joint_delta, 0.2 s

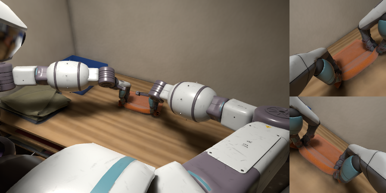R joints 102 39 -103 101 43 -54 74, 774 -67 42, 5 4 -100, 99 16 6, 3, tips 22 42 153, 30 65 154, 6 65 155. L joints 85 43 -80 103 37 -64 64, 773 115 43, 6 -4 -100, -99 8 -6, 0, tips 22 -42 155, 30 -63 155, 6 -63 154. Torso joints 517. Base. Camera 19 -249 683, 77 24 -58, 36 -93 9

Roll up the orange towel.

R516483501460596495443497t501514496i500492497m500495498 L519483504463572477461499t500482495i499511496m500503499 B500500500
